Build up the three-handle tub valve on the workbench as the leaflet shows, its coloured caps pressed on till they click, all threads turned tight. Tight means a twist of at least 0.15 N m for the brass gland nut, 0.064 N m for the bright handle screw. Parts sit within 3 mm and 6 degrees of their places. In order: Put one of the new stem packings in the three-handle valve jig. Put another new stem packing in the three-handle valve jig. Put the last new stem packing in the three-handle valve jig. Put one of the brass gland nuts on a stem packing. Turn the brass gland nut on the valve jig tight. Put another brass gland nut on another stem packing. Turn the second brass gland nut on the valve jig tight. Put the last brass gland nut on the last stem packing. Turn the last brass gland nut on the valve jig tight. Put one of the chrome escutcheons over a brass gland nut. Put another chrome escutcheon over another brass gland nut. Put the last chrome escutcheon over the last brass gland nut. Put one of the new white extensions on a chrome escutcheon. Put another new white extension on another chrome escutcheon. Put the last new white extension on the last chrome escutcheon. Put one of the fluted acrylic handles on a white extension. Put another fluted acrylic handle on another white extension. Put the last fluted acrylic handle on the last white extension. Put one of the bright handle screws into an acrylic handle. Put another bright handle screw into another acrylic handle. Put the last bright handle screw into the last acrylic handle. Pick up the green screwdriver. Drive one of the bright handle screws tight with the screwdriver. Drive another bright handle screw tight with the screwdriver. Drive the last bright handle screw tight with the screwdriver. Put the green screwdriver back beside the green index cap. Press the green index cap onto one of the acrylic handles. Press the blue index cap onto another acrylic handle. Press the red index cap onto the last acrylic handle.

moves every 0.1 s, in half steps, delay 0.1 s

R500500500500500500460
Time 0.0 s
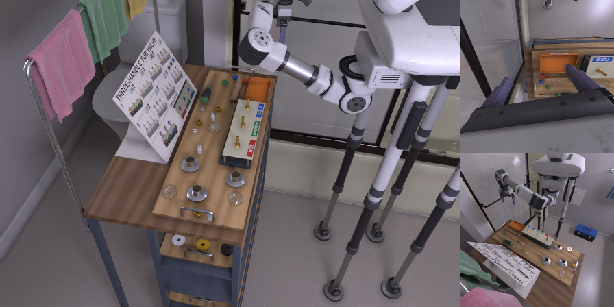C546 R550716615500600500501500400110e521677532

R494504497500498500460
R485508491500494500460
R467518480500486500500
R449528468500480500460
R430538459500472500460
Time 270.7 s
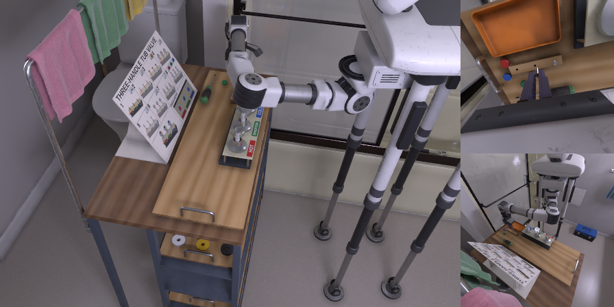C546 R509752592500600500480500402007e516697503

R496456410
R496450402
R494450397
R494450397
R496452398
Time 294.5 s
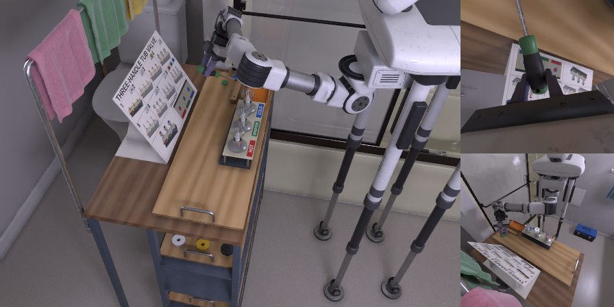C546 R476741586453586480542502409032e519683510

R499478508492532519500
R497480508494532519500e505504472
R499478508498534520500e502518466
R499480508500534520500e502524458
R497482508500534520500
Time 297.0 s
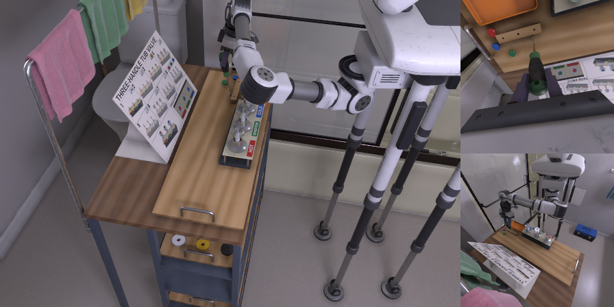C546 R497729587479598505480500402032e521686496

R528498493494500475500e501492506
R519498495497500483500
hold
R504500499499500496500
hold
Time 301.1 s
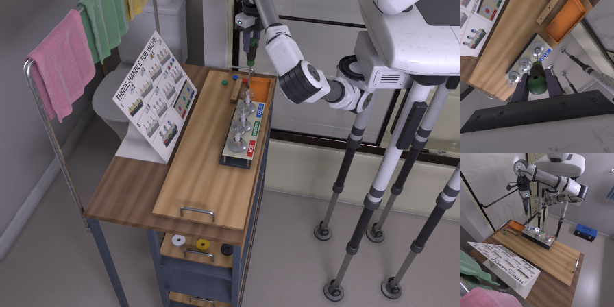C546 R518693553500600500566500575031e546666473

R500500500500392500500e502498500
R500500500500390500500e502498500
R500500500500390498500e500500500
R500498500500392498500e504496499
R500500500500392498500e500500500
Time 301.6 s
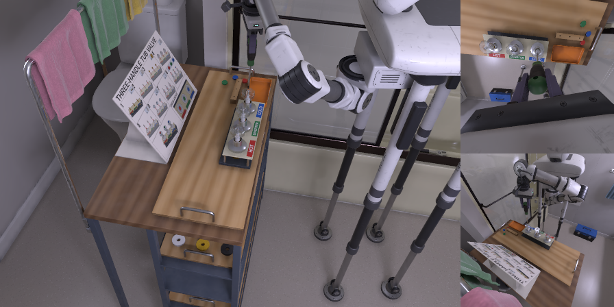C546 R518693553500600500477500597031e546666473

R500500500500392500500e498502500
R500500500500392500500e496504499
R500498500500392500500e514484501
R500498500500400498500e531470500
R500498500500434500500
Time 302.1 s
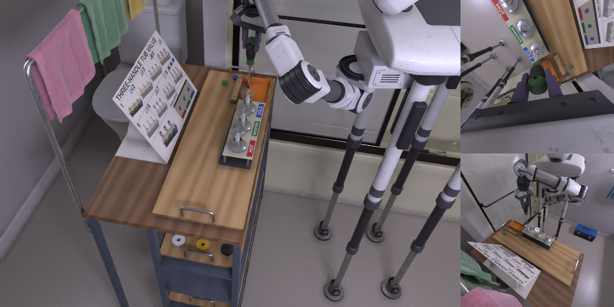C546 R518693553499600500408499539031e547666473

R502500500500472500500
R500500500
hold
hold
hold
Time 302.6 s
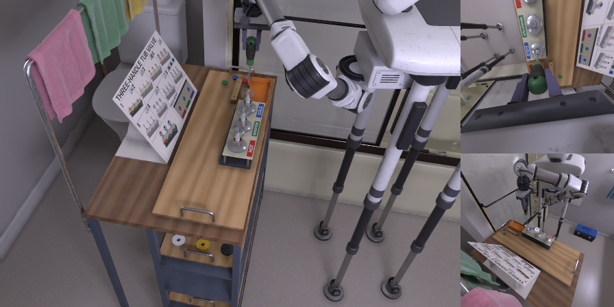C546 R518693553500600500401500510031e551662473

hold
R501508504
R501516508498500500500e489506504
R501518508
R499516504500508500500
R500510500500544500500
R500504498502586500500
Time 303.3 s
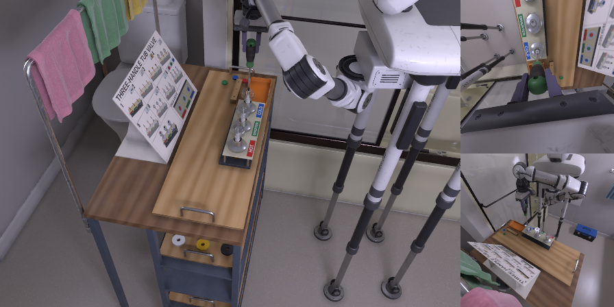C546 R519696554500600499401500512031e549663473

R500504500500610500500e442566504
R498504498500616498500
R500504500500616500500e462546507
R500504498502618498500e486522501
R500504498500618500500e494512499
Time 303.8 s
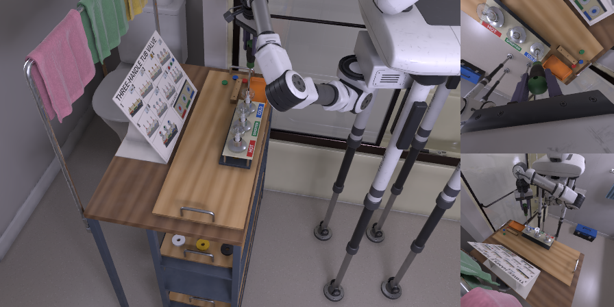C546 R519696554500600499445500584031e538675475

R500504500500616500500e500504498
R498504500500616500500e500502498
R498504500500618500500e502498498
R498504498500618500500e500502498
R498504500500616500500e498504500
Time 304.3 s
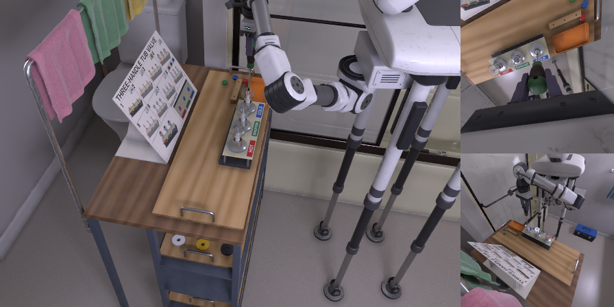C546 R519696554500600500542500591031e537676475

R498504500500616500500e500500500
R498504500500616500500e500500500
R500504500500618500500e502498498
R498504500500618500500e500500500
R498504500500616500500e496504501
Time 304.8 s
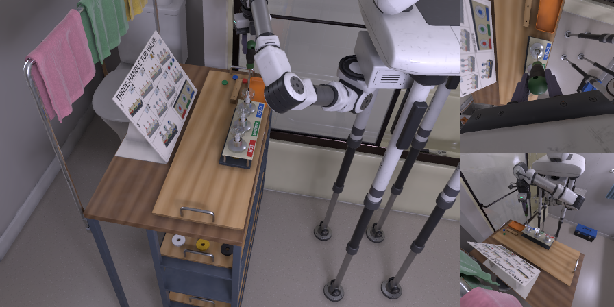C546 R519696554500600500599500513031e537676475

R498504500500616500500e500502500
R498504500500618502500e502500498
R498504500500618502500e502498498
R498504500500616502500e500500498
R498504500500616502500e496504501
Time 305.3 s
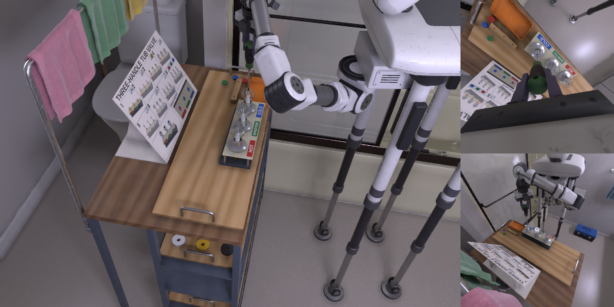C546 R519696554500600500564500423031e537676475

R498504500500616502500e496508501
R498504500500618502500e500502500
R500504500500618502500e507494497
R500504500500616502500e505494497
R500504502500616500500e491510502
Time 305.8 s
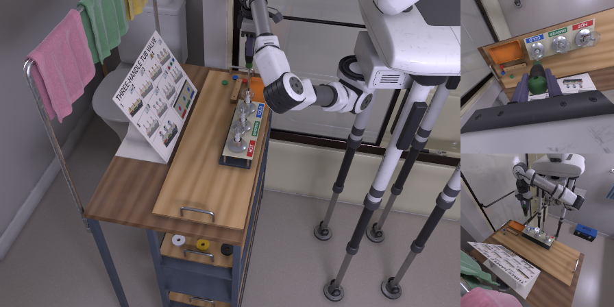C546 R519696554500600500468500405031e537677475

R498506500500610500500
R498506500500572500500
R498506500500530500500
hold
hold
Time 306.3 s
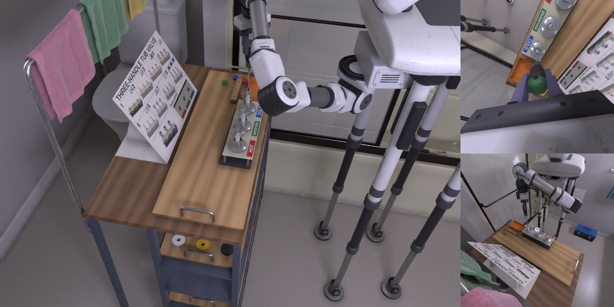C546 R519696554500600500414500449031e533681477

R498496500500492500500
R498490500500480500500e515478495
R500488500500444500500e530458489
R502492498500410502500e545444486
R502498500500390502500e554440485
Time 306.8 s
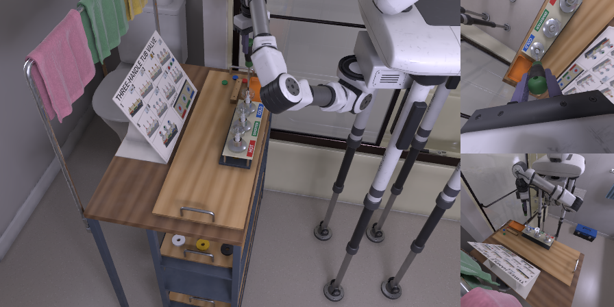C546 R518695554500600500424500435031e536677476

R500500500500388500500
R498498500502388500500e531466496
R498498500502386500500e509490498
R500500500500386500500e494506499
R500500500500386498500e496504501
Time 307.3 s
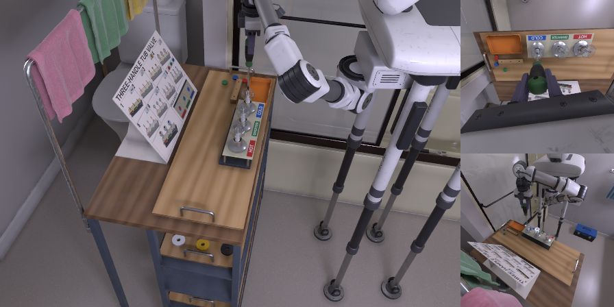C546 R518695554499600500511500401031e545667474

R500500498500386500500e496506499
R500500498500386500500e500500498
R502500500500388500500e504496499
R500500500500386500500e502498500
R500498500500386500500e496506499
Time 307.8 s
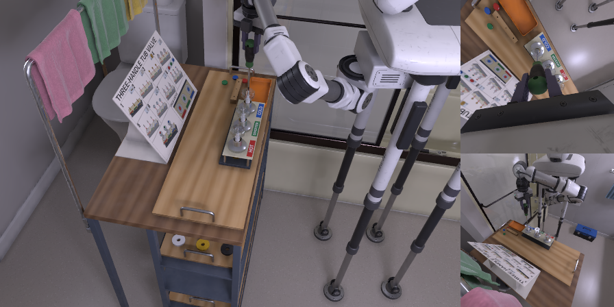C546 R518695554500600500589500455031e545667473

R500498500500386500500e496504499
R502500500500386500500e504496499
R502500500500386500500e504496499
R502500500500386500500e502498500
R500500500500386500500e498502500
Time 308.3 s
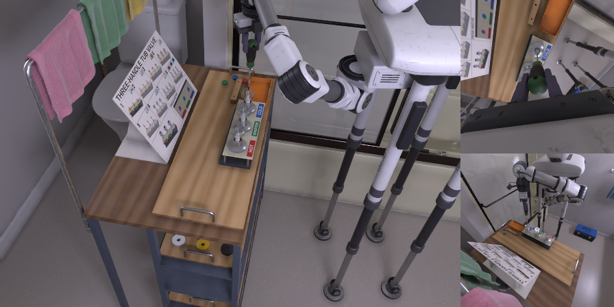C546 R519695554500600500586500550031e545667473

R500500500500386500500e502498500
R500498500500386500500e498502502
R500498500500386500500e502498500
R500500500500386500500e498502502
R500500500500386500500e500500502
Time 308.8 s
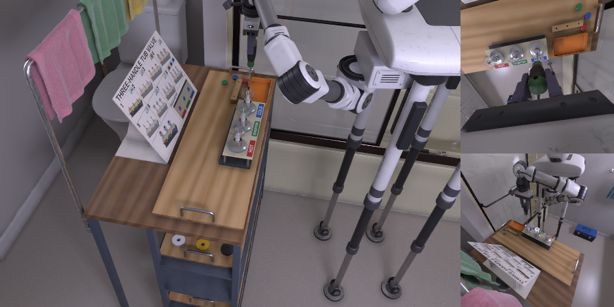C546 R519695554500600500505500600031e545667473

R502502502500394500500e494506501
R500506502500430500500e492508501
R500512500500478500500
R500510498500538500500
R500504498500586500500e469538504
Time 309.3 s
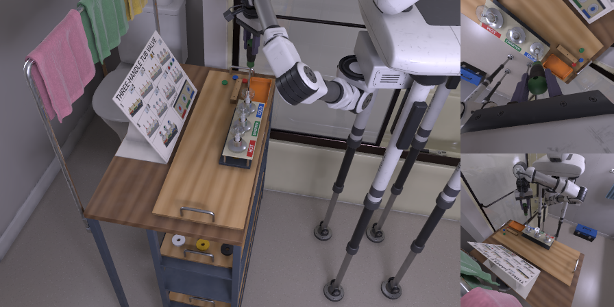C546 R519696554500600500440500580031e544668473

R498502500500612500500
R498502500500616500500e472532507
R500502500500616500500e489514502
R500502498500616500500e505498497
R500502500500616500500e500500500
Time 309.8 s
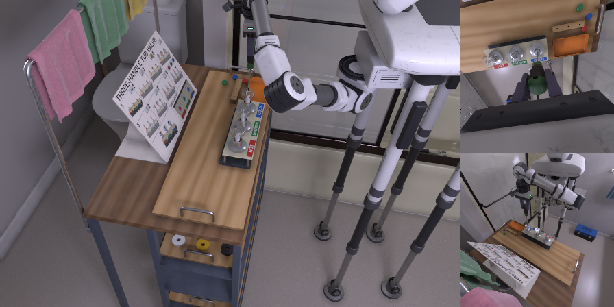C546 R519697554500600500523500597031e537676475

R498502500500614500500e498502502
R498502500498614500500e498502502
R498502500500616500500e500502500
R498502500500616500500e504494499
R498502500500616500500e500498500
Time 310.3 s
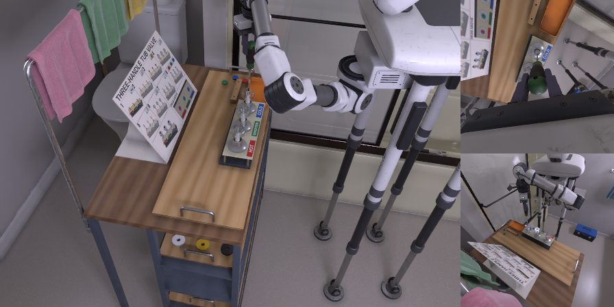C546 R519697554500600500595500532031e537677475

R500502500500616500500e498502502
R500502500500616502500e498502502
R500502500500616502500e500500500
R498502500500616500500e504494499
R498502500498616500500e502498500
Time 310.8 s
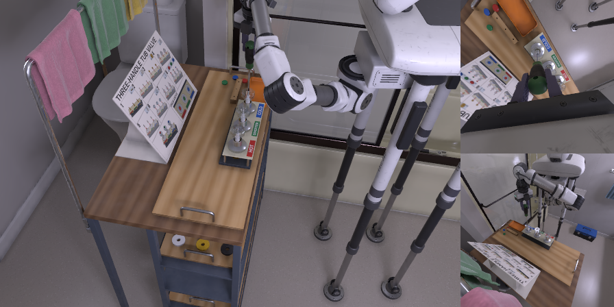C546 R519697554500600500577500437031e537677475

R498502500500616502500e498502502
R500502500500616502500e498502502
R500502500500614502500e500498500
R500502502500614502500e497502504
R498502502500616500500e493508503
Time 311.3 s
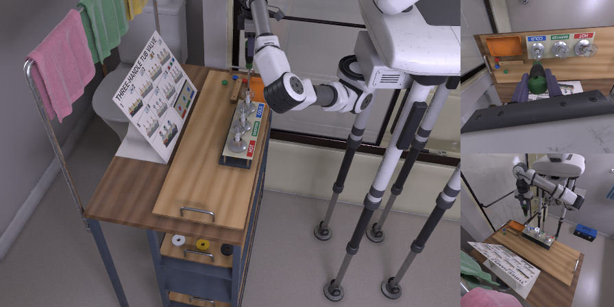C546 R519697554500600500488500401031e537677475

R498502500500616500500
R500500500500608500500e476530510
R500496500500564502500
R500490500500508502500e511482498
R500488500500448502500e528462489
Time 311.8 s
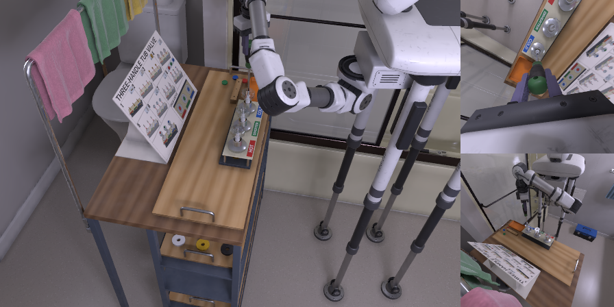C546 R518697554500600499416500447031e533681477

R500492500500410500500e543446486
R500498500500390500500e552440485
R500500500500386500500
R500500500502386500500e532466494
R500498500502388500500e511490498
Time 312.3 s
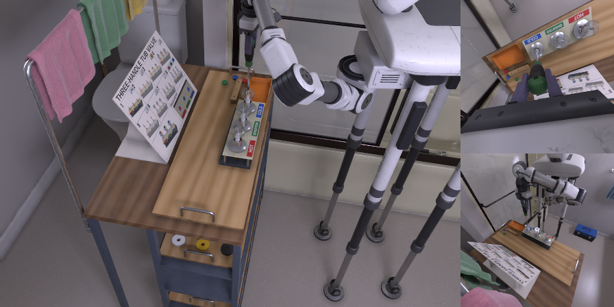C546 R518695554500600499472499404031e544668474

R500498500500388500500e500500498
R500500498500386500500e496504501
R502500500500386500500e500500500
R500500500500386500500e504496499
R500498500500386500500e504496501
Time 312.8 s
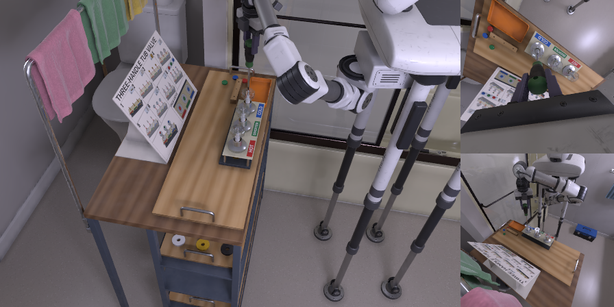C546 R518695554500600500565500424031e545667473

R500500498500386500500e498504500
R500500498500386500500e498504500
R500500500500386500500e494506499
R502498500500386500500e500500500
R502500500500386500500e504496499
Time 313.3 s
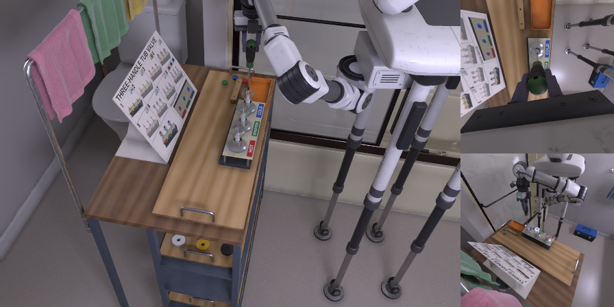C546 R518695554500600499599500513031e545667473

R500500500500386500500e504496499
R500500500500386500500e496504501
R500500500500386500500e496504501
R500500500500386500500e504496501
R502498502500386500500e504496501
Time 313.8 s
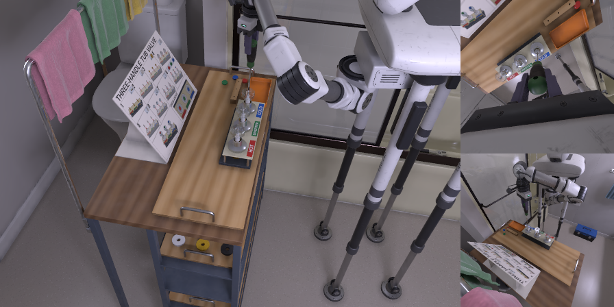C546 R519695554500600500543500590031e545667473

R502498502500386500500e502498500
R500500500500386500500e498502502
R500500500500394500500e492508501
R500500500500430500500e487512502
hold
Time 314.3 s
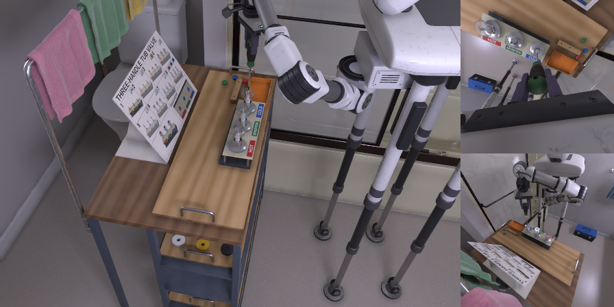C546 R519695554500600500449500586031e545667473

hold
hold
R500506500
R500512500500506500500
R500510500500544500500
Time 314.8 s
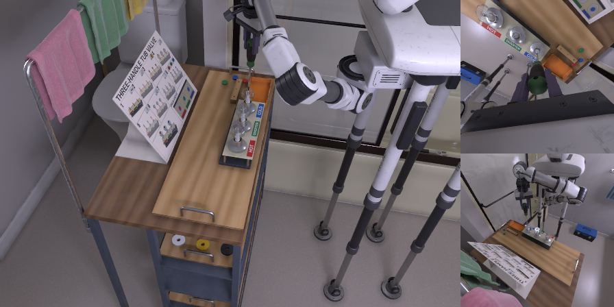C546 R519696554500600500439500579031e544668473

R500504500500586500500
R500502500500610500500e462546509
R498502498500614500500e483522503
R500502498500616500500e494510499
R500502498500616500500e498504500
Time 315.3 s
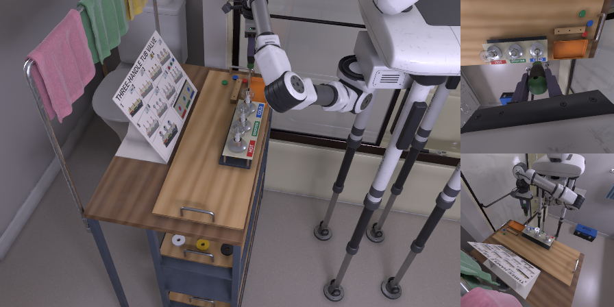C546 R519697554500600500513500599031e538676475

R498502500500616500500e498502502
R498502500500616500500e500500500
R500502500500616500500e504494499
R500502500500616500500e502498500
R498502500500616500500e498502502
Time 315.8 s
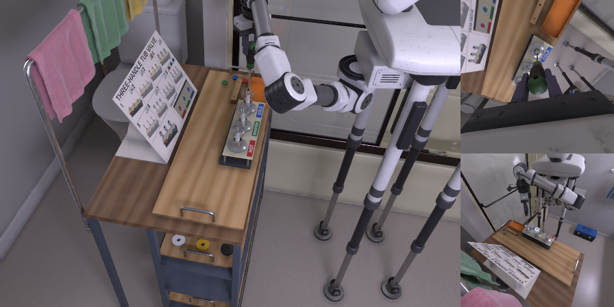C546 R519697554500600500591500541031e538676474

R498502500500616500500e498504502
R498502500500614500500e498502502
R500502500500614502500e504494501
R500502500500616502500e502496500
R500502500500616502500e498502502
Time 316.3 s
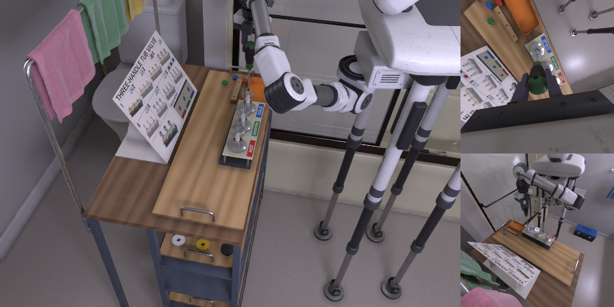C546 R519697554500600500584500445031e537677474

R498502500500616500500e498502502
R498502502500616500500e500498502
R500502502500616502500e504492501
R500502502500616502500e500498500
R500502500500616502500e498504502
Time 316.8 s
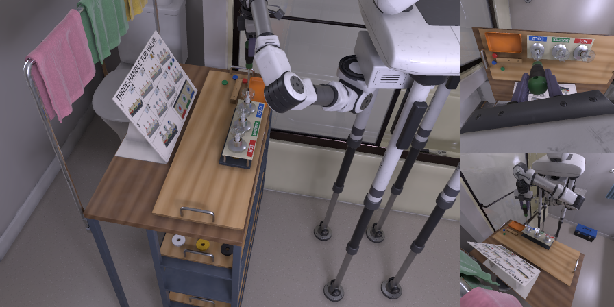C546 R519697554500600500498500400031e537676475

R498502500500616500500e498504500
R498502500500616500500e487516506
R500500500500606500500
R500496500500562502500e480522511
R500490500500508500500
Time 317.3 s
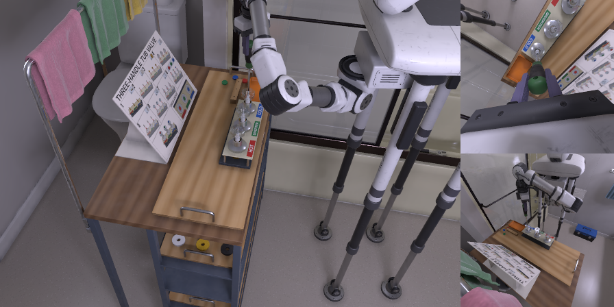C546 R519697554500600499417500444031e534680476

R500488500500450502500
R500494500500410502500e543446486
R500498500500390500500e547446486
R500498500502388500500
R500498500502388500500e532466494
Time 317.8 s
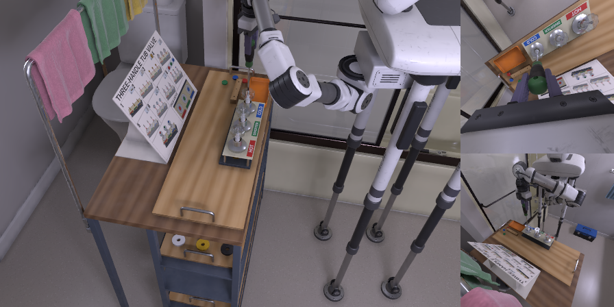C546 R518695554500600499462499407031e540672474

R500500500500386500500e521476496
R500500500500386500500e504496499
R500500500500386500500e500500500
R500498500500386500500e498504500
R500498500500386500500e500498500
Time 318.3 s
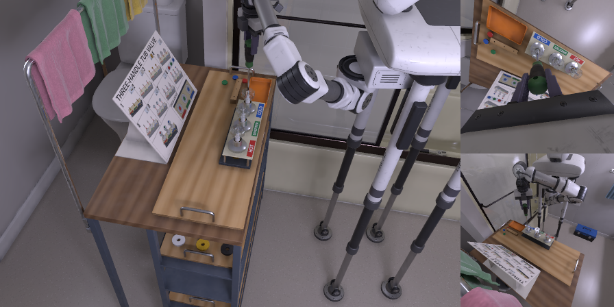C546 R518695554500600499557500418031e545667474

R500500498500386500500e496504499
R500500498500386500500e502500498
R500500500500386500500e504498499
R500498500500386500500e504498499
R502498500500386500500e496504499
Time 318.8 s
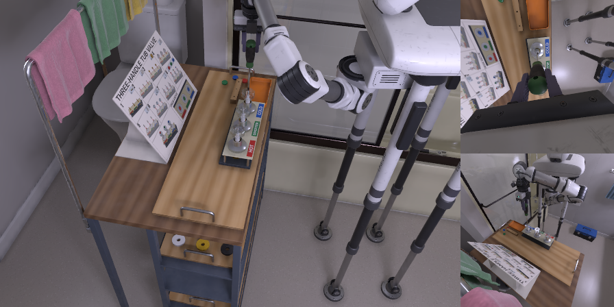C546 R518695554500600499600500503031e545667474

R502500500500386500500e498502500
R502500500500386500500e504496499
R500500500500386500500e502498498
R500500500500386500500e500500500
R500500500500386500500e498502502
